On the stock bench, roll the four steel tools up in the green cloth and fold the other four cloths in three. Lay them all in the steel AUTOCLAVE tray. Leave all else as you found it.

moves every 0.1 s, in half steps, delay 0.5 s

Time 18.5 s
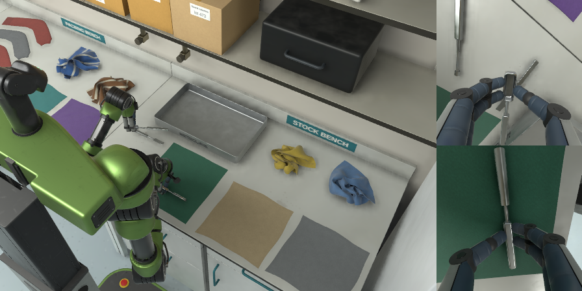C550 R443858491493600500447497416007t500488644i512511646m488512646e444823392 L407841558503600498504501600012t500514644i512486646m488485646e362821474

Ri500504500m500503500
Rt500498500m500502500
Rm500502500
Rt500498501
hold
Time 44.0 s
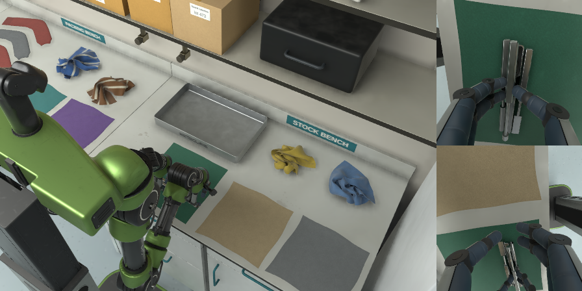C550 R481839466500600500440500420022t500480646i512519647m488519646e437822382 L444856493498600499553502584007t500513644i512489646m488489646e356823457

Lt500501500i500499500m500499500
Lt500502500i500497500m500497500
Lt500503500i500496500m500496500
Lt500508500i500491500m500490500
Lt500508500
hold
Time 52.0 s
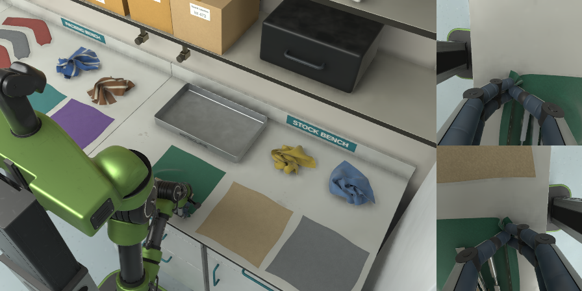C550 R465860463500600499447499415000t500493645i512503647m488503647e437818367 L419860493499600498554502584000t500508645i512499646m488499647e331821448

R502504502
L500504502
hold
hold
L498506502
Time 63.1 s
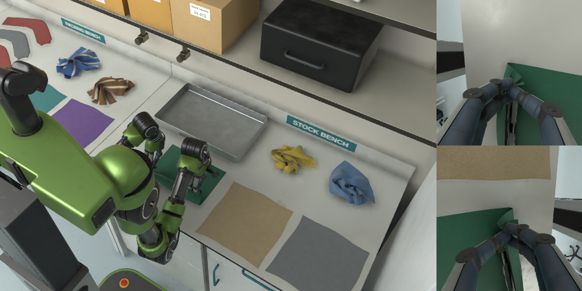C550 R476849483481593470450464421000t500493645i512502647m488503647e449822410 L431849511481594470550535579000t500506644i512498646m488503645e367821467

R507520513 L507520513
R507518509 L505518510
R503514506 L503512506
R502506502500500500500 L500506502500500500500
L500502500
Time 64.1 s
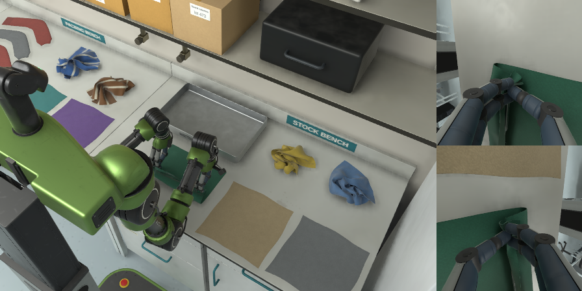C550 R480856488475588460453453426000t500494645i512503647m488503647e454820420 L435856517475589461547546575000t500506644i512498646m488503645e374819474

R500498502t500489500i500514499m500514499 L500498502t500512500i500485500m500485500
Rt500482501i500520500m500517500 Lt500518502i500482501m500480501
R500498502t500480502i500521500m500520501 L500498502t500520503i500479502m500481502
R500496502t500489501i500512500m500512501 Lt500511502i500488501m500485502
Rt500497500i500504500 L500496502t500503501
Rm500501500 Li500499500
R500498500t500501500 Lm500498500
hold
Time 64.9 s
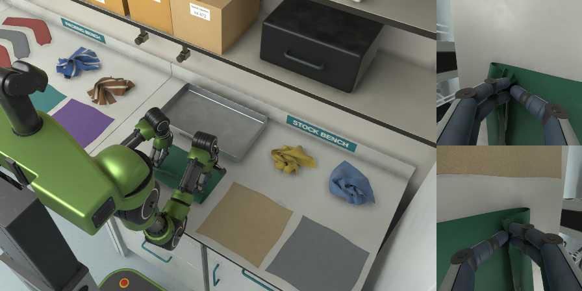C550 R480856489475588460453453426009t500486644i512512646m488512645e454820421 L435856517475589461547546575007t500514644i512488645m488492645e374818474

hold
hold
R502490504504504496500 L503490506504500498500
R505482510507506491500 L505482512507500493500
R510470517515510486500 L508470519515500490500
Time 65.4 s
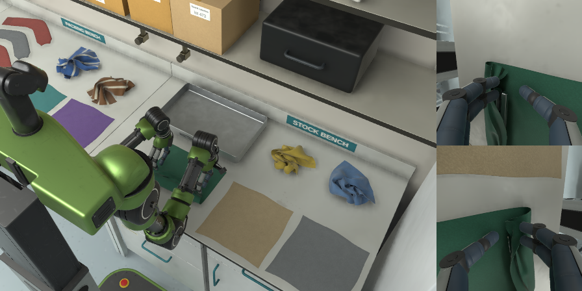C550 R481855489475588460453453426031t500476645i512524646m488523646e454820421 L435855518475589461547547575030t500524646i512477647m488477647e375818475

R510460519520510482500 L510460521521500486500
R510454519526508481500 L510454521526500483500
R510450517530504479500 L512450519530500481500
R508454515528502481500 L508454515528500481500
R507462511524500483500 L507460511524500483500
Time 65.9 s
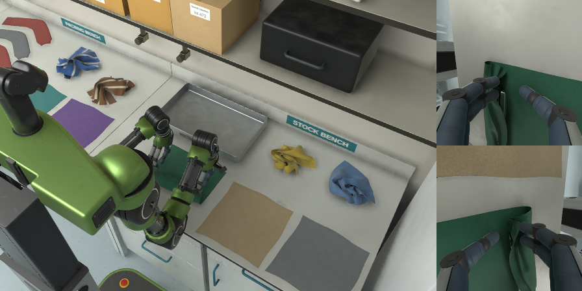C550 R482854490477590463450456425030t500476645i512524646m488523646e454820421 L436854519477590463548544576030t500524646i512477647m488477647e375818475

R505474508 L503474506517500490500
hold
hold
L500498500
R498498498
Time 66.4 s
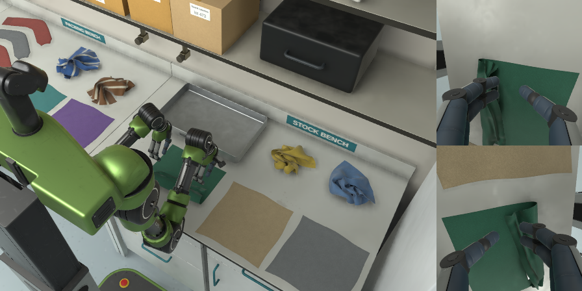C550 R484846495487597480442476422030t500476645i512524646m488523646e452821418 L438846524487597479552524582030t500524646i512477647m488477647e373819472

hold
hold
hold
R503500506502500500500t500501500i500499500m500499500 L503500506502500498500t500497499i500502500m500502499
R505502514504500498500t500510497i500493498m500493498 L506502516t500490497i500507498m500508498
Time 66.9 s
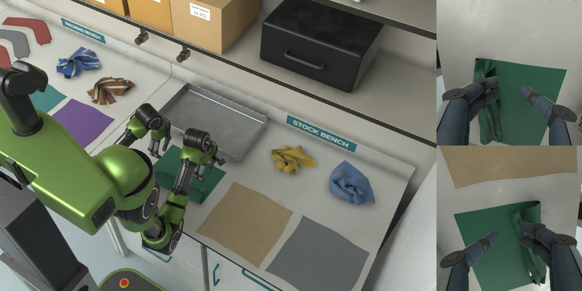C550 R485843496491598485442482421030t500476645i512524646m488523646e452821417 L439843525490598485552518583030t500524646i512477647m488477647e371820471

R509506525506500497500t500502500i500499500m500499500 L509506527506500495500t500496499i500502500m500503500
R511508533508500495500t500510497i500492498m500492498 L514508535506500495500t500490497i500507498m500508498
R514514543510498495500t500497502i500500501m500500501 L516512543510500495500t500504501i500499501m500498501
R519516548511498493500t500504499i500496499m500496499 L519516550511500493500m500498501
R519522550513498493500t500495502i500502501m500503501 L519522552513500493500t500506502
R519526550515498490500i500502501m500502501 L519526552513500491500
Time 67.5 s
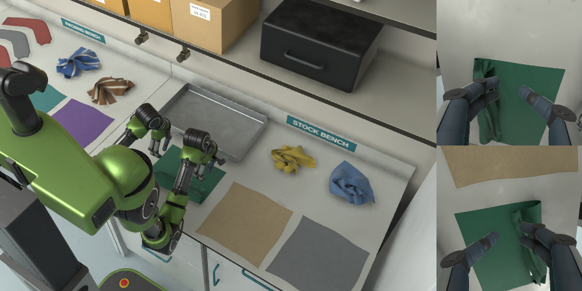C550 R485843497491598485442483420027t500478645i512522646m488522646e452821417 L439843525491599485553517583024t500521645i512479646m488479646e372820471

R519534544515498490500 L519534546513500491500
R516542539513500493500 L518542540513500491500
R513544527510500495500 L515546529
R510544519 L510544521
R507538511 L507538511
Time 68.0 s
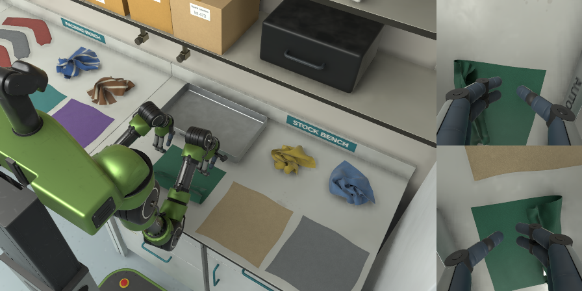C550 R488846505494599491442489419018t500483644i512518645m488517645e453820420 L443846534494599491553511584023t500520645i512480646m488481647e373819474

R505530506 L503530506
R502518502 L502520502
hold
hold
R498500498 L498500498
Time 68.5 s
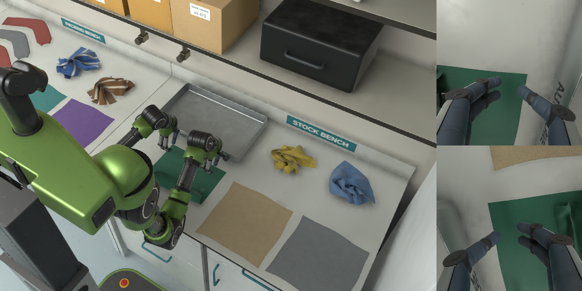C550 R492855513499600499442498418024t500479645i512520646m488520646e453820421 L447855543499600498553502584024t500521645i512480647m488480647e373819475

hold
hold
R507500493498502500500 L504498496
R515500488498504500500 L509498491
R523500486 L515500488500500502500
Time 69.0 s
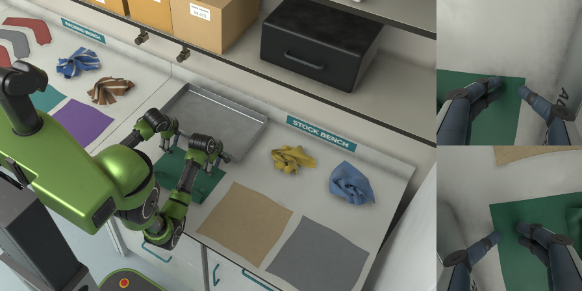C550 R492858514499600499442499418024t500479645i512520646m488520646e453820420 L447859543500600498553502585024t500521645i512480647m488480647e373819475

R522500484498506500500 L515500488
L511500491
R507498493
hold
R500498498
hold
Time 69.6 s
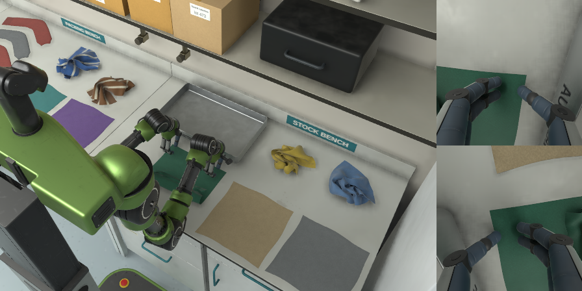C550 R495859512499600498441498419024t500479645i512520646m488520646e453820420 L449859542499600498553502584024t500521645i512480647m488480647e374819474

hold
R500500498
R500502498 L500502500498500500500
R500506498 L498504500
R500506498 L498506500
R500506498 L498506498
R500506498 L498506498
hold
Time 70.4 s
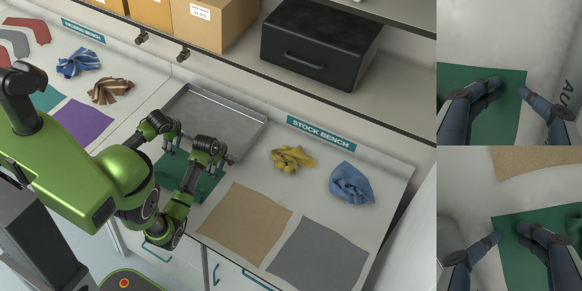C550 R496859511499600497439497420024t500479645i512520646m488520646e454820420 L450859541499600498553502585024t500521645i512480647m488480647e375818475

hold
Rt500499501
R498504496
R498502496
Rt500498501 Lt500501501
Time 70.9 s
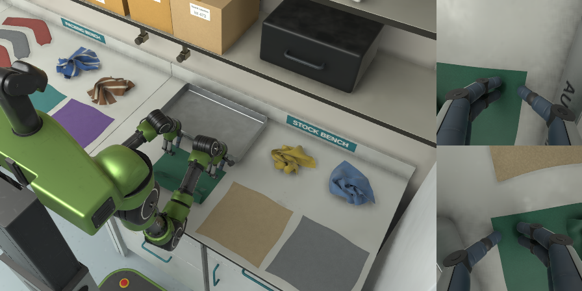C550 R497860511499600498440498420023t500479645i512520646m488520646e454820420 L450859542499600498553503584023t500521645i512480647m488480647e375818475

hold
L498504496
hold
Lt500502501
Rt500498501
Rt500504500i500496500m500495500 Lt500495500i500505500m500505500
Rt500505500
Rt500505500i500495500 Lt500495500i500505500m500505500
Rt500505500i500495500m500495500 Lt500495500i500505500m500506500
Rt500504500i500495500m500495500 Li500505500m500505500
Rt500504500i500495500m500495500 Lt500496501i500505500m500506500
Rt500504500i500495500m500495500 Lt500496501i500505500m500506500
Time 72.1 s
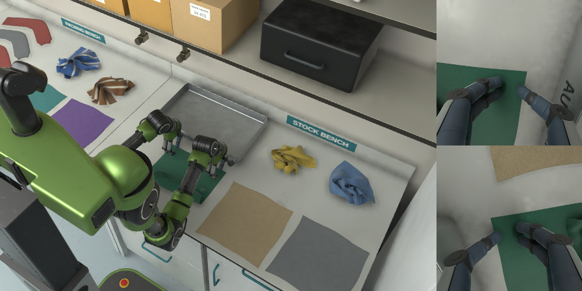C550 R497860511499600498440498420020t500481645i512518646m488518647e454820420 L450859542499600498553502585019t500519645i512482647m488482647e375818475

Rt500504501i500495500m500495500 Lt500496501i500505500m500506500
R500504498t500503501i500495500m500495500 L498504498t500495500i500505500m500506500
Rt500504501i500495500m500495500 Lt500495500i500505500m500506499
Rt500504500i500495500m500495500 Lt500495500i500505500m500507499
Rt500505500i500495500m500494500 Lt500495500i500506500
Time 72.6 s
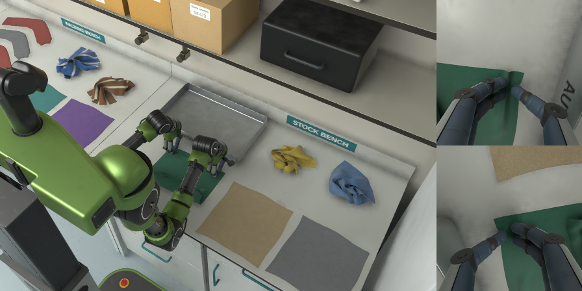C550 R497860511499600498439498420006t500488645i512511647m488511647e454820420 L450859542499600498553502584005t500511645i512489647m488490647e375818475

Rt500503500i500495500 Lt500497499i500503499m500503499
R498504498t500504498i500496498m500496498 Lt500493497i500506497m500507497
Rt500509496i500493496m500492496 L498504498t500489495i500508496m500510496
Rt500512495i500491496m500490496 Lt500489495i500509496m500510496
R498504496
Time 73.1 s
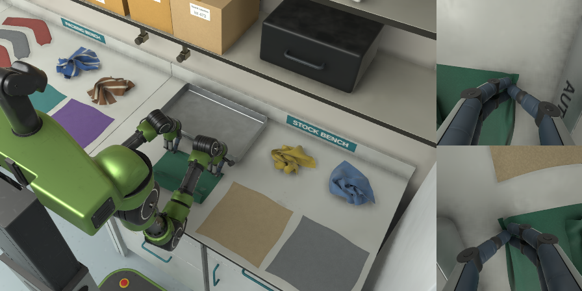C550 R497859511499600498440498420000t500494646i512505647m488505648e454820420 L450859542499600498553503584000t500505646i512495648m488495648e375818475

R497502494 L498504496i500508497
R495504492 L495504494
R495504492t500511495 L495504492
R495504492 L495504492
R495504490 L493504493
R495504490 L493504493
R495504490 L493504491
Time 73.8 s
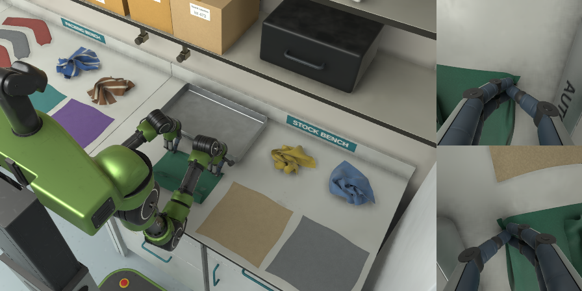C550 R496859511499600498439498420000t500494646i512504648m488504648e454820420 L450859541499600497553503584000t500504646i512497647m488496647e375818475

R495504490
R495504490 L493504491
R495504490
R495504490 L493504491
R495504492
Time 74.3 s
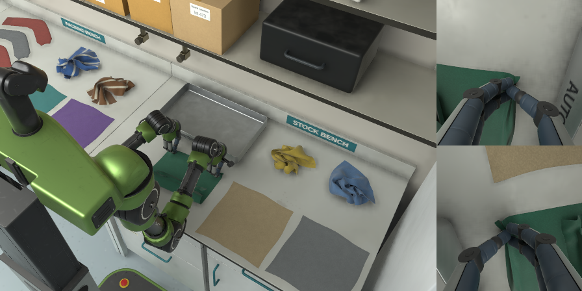C550 R496859510499600498439498420000t500494646i512504648m488504648e453820419 L449859541499600498553503585000t500504646i512497647m488497647e374819474

hold
hold
hold
hold
hold
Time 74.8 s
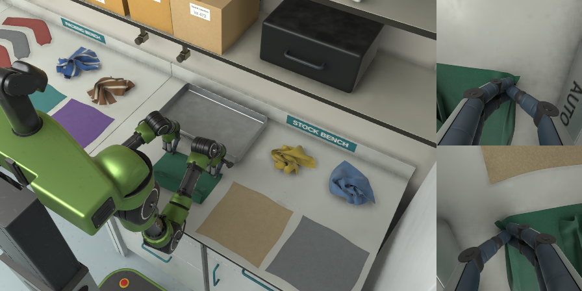C550 R495859509499600498439498420000t500494646i512504648m488504648e453821418 L449859539499600498553503585000t500504646i512497647m488497647e373819473

hold
hold
R496494496502500500500 L495496494502500500500
R495484494 L493486491
R493468493504500498500 L490470485506500497500
R491456489506500497500 L490458481506498495500
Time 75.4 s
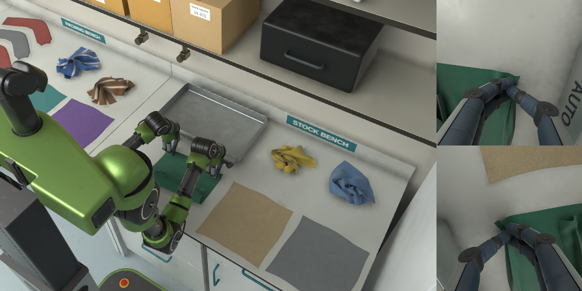C550 R495859509499600498439498420000t500494646i512504648m488504648e453821418 L449859539499600498553503585000t500504646i512497647m488497647e373819473

R486450481508500495500 L486452477508498495500
R484450478508500495500 L483450476508500495500
R481452472508500495500 L483452472508500495500
R481454470508500495500 L481454470508500495500
R478458466508500495500 L480458466508500495500
R476462464508500495500 L476460464508500495500
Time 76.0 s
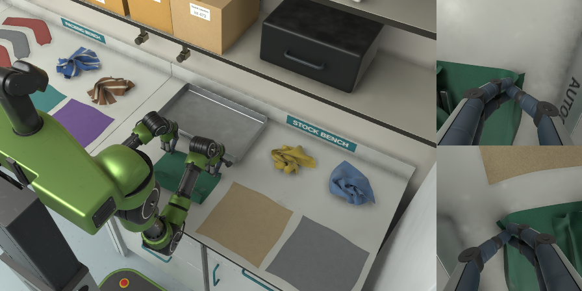C550 R494855508500600500439500420000t500494646i512504648m488504648e452821416 L448855537500600500553500585000t500504646i512497647m488497647e371820471

R474466460508500495500 L476466460508500495500
R474468458508500495500 L474468458508500495500
R473472456508500495500 L471472457508500495500
R473476456508500495500 L471476457508500495500
R476482462508500495500 L476482460508500497500
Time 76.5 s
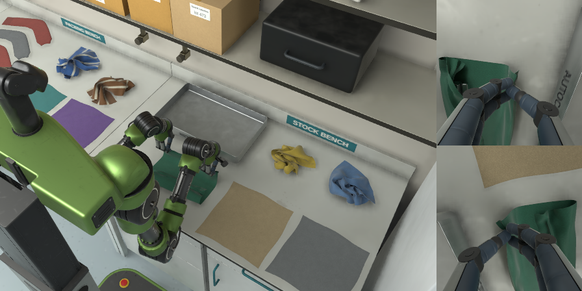C550 R491846502503600506440507421000t500494646i512504648m488504648e449822411 L444846532504600506553493585000t500504646i512497647m488497647e367821467

R479486468 L479486468506500497500t500501500i500499500m500499500
R486492479 L486492477
R493494489 Lt500501500
Lm500500499
hold
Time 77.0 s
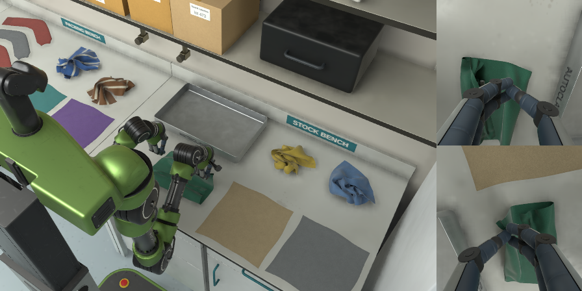C550 R486840494507599511440513421000t500494646i512504648m488504648e446823402 L439840524507599511553487584000t500504646i512497647m488497647e360823462

hold
hold
hold
Lt500499499i500501499
hold
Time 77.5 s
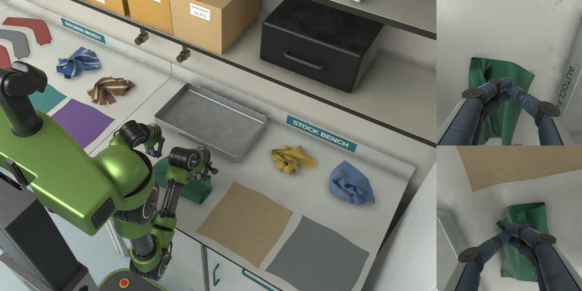C550 R484839491508599513440515421000t500494646i512504648m488504648e444824397 L437839521508599513552485584000t500505646i512496647m488496647e356823459

hold
Lt500498499i500501499m500502499
L500498500
R500502502 L507502505498500502500t500504500i500496500m500496500
R503506506 L515506512496500502500t500514501i500486501m500486501
R505510510498500500500 L524514522492500505500t500520500i500483500m500483500
R505512514498500502500 L531518529489500507500t500517500i500483500m500483500
R508514517496500502500 L535524531487500509500
R508514519496500502500 L535530531485500510500
R508514521496500502500 L531536527485500510500
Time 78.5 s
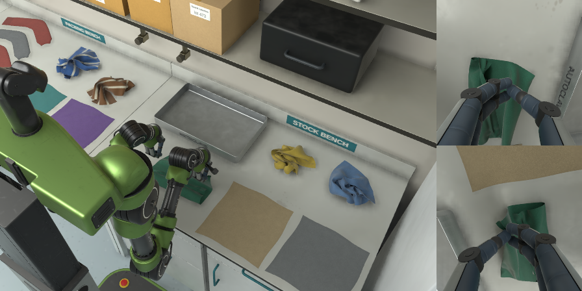C550 R484839491508599513440515421000t500494646i512504648m488504648e444824397 L437839521508599513552485584000t500505645i512495646m488495647e357823459

R508514519496500502500 L526542521485500510500
R508514519 L519546512489500507500
R508514517496500502500 L513550507
R506512516 L508546503
R505508512 L502540500
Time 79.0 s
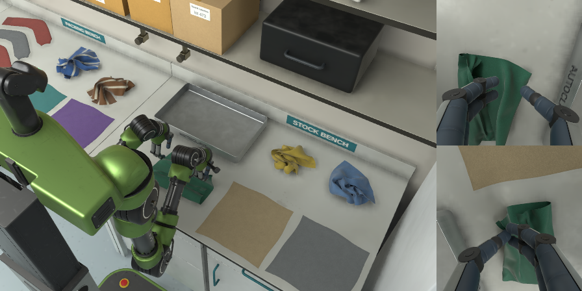C550 R485841494507599511440513421000t500494646i512504648m488504648e445823400 L443843526503600505553494585033t500526645i512476647m488476647e365822465

R503506508 L500526500
hold
hold
hold
hold
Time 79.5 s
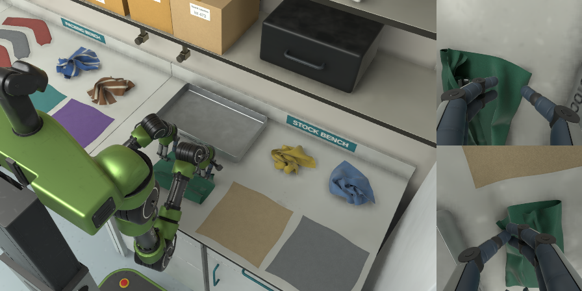C550 R487845499505600508440509421000t500494646i512504648m488504648e447823405 L448853529498600498553503585034t500526645i512475647m488475647e370820469

hold
R498498498
hold
hold
hold
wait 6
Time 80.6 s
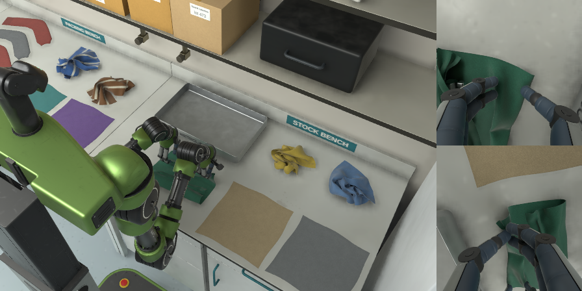C550 R488845499505600508440509421000t500494646i512504647m488504648e447823405 L448856529498600498553503585034t500526645i512475647m488475647e370821468

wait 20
L496506496500502498500
L494512497
L494516497
L496516498
L498512498
hold
hold
hold
hold
hold
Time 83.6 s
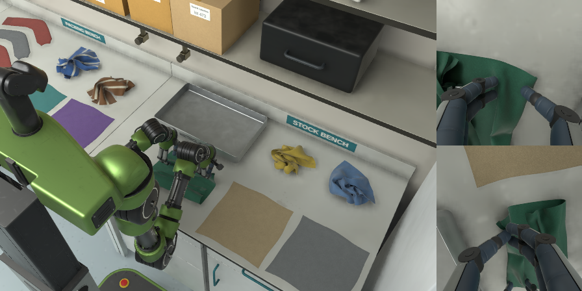C550 R488845499505600508440509421000t500494646i512504647m488504648e447823405 L447859529499600498554502584034t500526645i512475647m488475647e368821468

hold
L498500498
L498502498500498500500
L498506498
L498506498
L498508498
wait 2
L498504498
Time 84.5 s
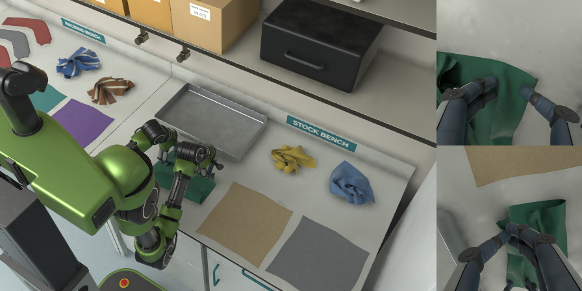C550 R488845499505600508440509421000t500494646i512504647m488504648e447823405 L447859529499600498553502585034t500526645i512475647m488475647e368821468

Lt500501501
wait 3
Lt500496501i500505500m500505500
Lt500496500
Lt500495500i500505500m500505500
Lt500495500i500505500m500506500
Lt500495500i500505500m500505500
Lt500496500i500505500m500506500
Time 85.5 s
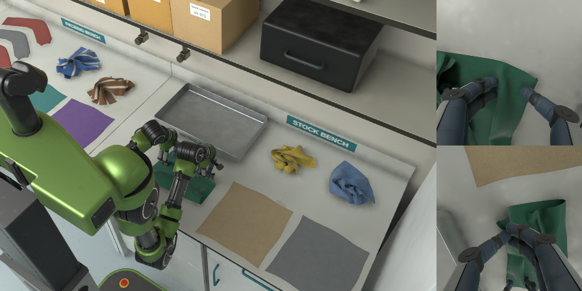C550 R488845499505600508440509421000t500494646i512504647m488504648e447823405 L447859529499600498553502585033t500526645i512475647m488475647e368821467

Lt500496500i500505500m500506500
Lt500496501i500505500m500506500
Li500505500m500506500
Lt500496501i500505500m500506500
Lt500495500i500506500m500506499
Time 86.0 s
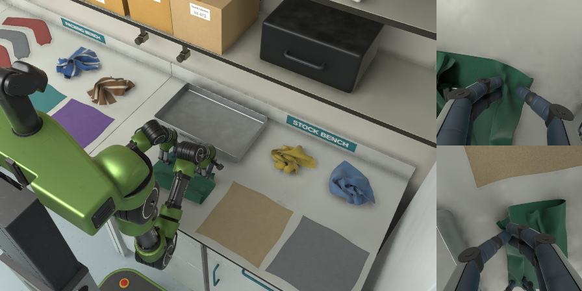C550 R488845499505600508440509421000t500494646i512504647m488504648e447823405 L447859529499600498553502585018t500518645i512483647m488483647e368821467

Lt500495500i500506500m500507499
Lt500495500i500506499m500506499
Lt500496501i500506500m500506500
Lt500498500i500506499m500506499
Li500502499m500503499
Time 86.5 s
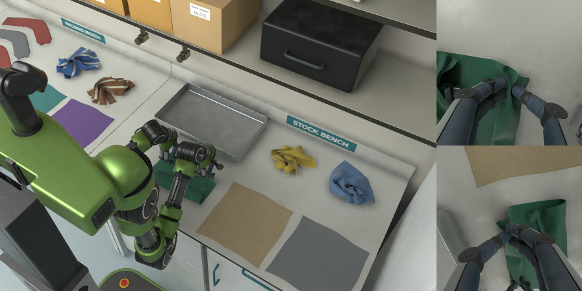C550 R488845499505600508440509421000t500494646i512504647m488504648e447823405 L447859529499600498553502585005t500512645i512490647m488491647e368821468

Lt500491496i500508496m500509496
Lt500485493i500512494m500513494
L496504498t500482491i500514493m500515492
L496504496m500515493
L495504494
L493504493
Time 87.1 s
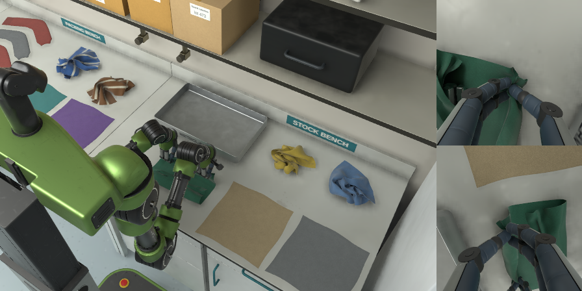C550 R488845499505600508440509421000t500494646i512504647m488504648e447823405 L447859529499600498553502585000t500508646i512495647m488495648e368821468

L493504493
L493504493
L493504493
L493504493
L495504492
L495504492
hold
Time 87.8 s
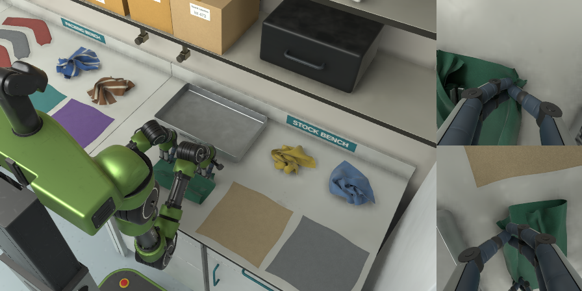C550 R488845499505600508440509421000t500494646i512504647m488504648e447823405 L447859528499600498553502585000t500507645i512497646m488495647e368821467

L495506494
hold
hold
L498504496
hold
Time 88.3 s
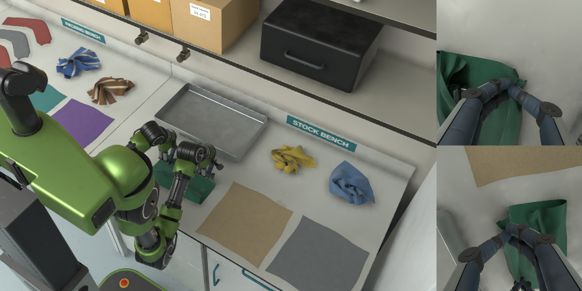C550 R488845499505600508440509421000t500494646i512504647m488504648e447823405 L446859527499600498553502585000t500507645i512497646m488495647e367821466

hold
hold
hold
hold
hold
hold
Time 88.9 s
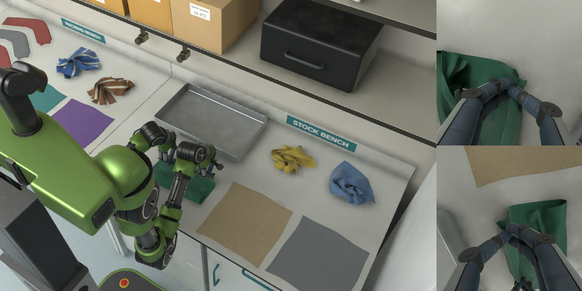C550 R488845499505600508440509421000t500494646i512504647m488504648e447823405 L446859527499600498553502585000t500507645i512497646m488495647e367821466

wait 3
R495494494 L496496496502500500500
R493490491502498498500 L493486495504500500500
R490484485 L491476491506502497500
R488480481504498496500 L489466489508502495500
R488478479506498495500 L486464485508502495500
R488478477 L486462485510500495500
R487480475506498497500 L484462484510500495500
R485480475506498497500 L484464484510500495500
R485484475506498495500 L482466482508500495500
R483484474506498495500 L480468480508500495500
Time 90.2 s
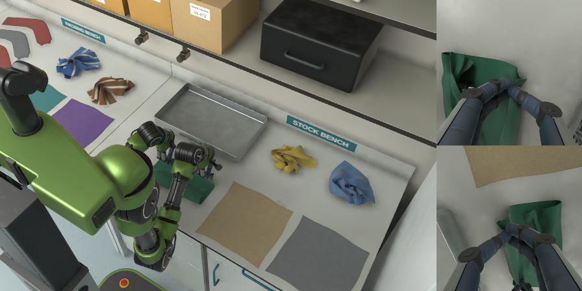C550 R486843497507599510441512420000t500494646i512504647m488504648e446823402 L444855526501600502554498584000t500507645i512497646m488495647e364822464

R485486473506498495500 L477472476508500495500
R483488472506498495500 L477474474510500495500
R483488472506498495500 L477476472510500495500
R483490472506498497500 L477478472509500493500
R483490472506498497500 L475480470507500493500
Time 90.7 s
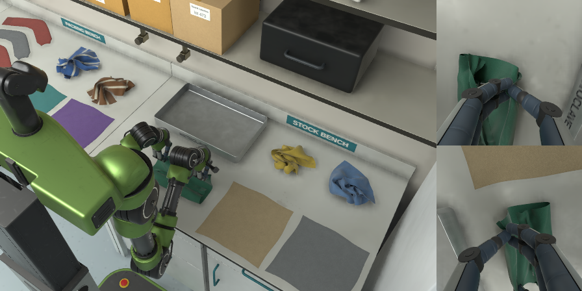C550 R484839493509599513442516420000t500494646i512504647m488504648e444823398 L442849523504600507553492584000t500506645i512497646m488495647e361823462

R483490472506498497500 L475482468508500495500
R483492472506498495500 L475486468508500495500
R485492471 L474488466510500495500
R485496473504498496500 L477490470508500495500
R488496477504498498500 L479492474506500495500
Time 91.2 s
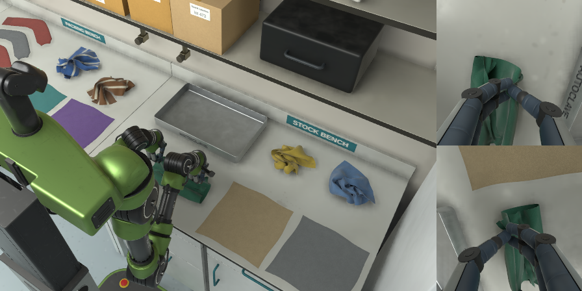C550 R481837488511598517444520420000t500494646i512504647m488504648e442823391 L438844518508599513553485583000t500506645i512497646m488495647e354823458

L486494481504500498500
R495498492
hold
L498500498
hold
